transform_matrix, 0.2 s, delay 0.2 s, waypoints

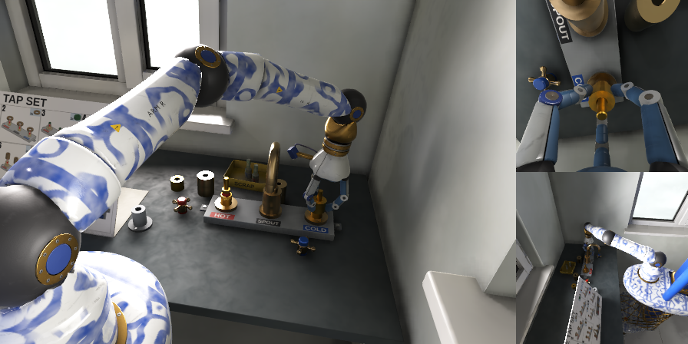R 621 -187 67, -2 8 -100, 91 -42 -5, 31, tips 0 -24 146, 21 11 146, -20 12 146. Base. Camera -78 -299 564, 79 32 -52, 40 -91 6
matrix: 0.420 0.907 -0.016 0.621 0.905 -0.418 0.085 -0.187 0.070 -0.050 -0.996 0.067; gripper: 0.031; thumb: 0.000 -0.024 0.146; index: 0.021 0.011 0.146; middle: -0.020 0.012 0.146
base: 0.000 0.000 0.000

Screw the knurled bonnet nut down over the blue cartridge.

matrix: 0.963 0.266 0.050 0.621 0.263 -0.963 0.059 -0.186 0.064 -0.044 -0.997 0.068; gripper: 0.017; thumb: 0.000 -0.017 0.143; index: 0.010 0.006 0.142; middle: -0.008 0.004 0.141
